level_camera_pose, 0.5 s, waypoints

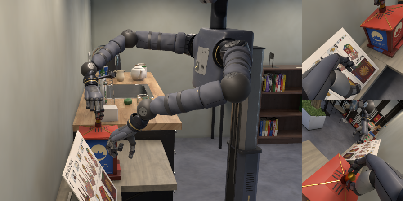R -227 467 1641, 2 100 -6, 33 -7 -94, 21, tips 14 29 124, 24 65 125, 6 66 125, -9 40 58, -21 40 52. L -99 531 1353, 3 99 13, 97 0 -26, 44, tips 15 -17 124, 23 -76 126, 6 -77 126, -10 -40 66, -22 -39 59. Base. Camera 735, 0 23 97, 100 -1 0
R443617660502600494533493406021t500500500i500500500m500500500r500500500l500500500 L475633588503599513597500474044t500500500i500500500m500500500r500500500l500500500 B500500500

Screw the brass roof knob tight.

R444616660500600493495493400028t500495500i500504500m500504500r500499501l500500501 Lr500499499
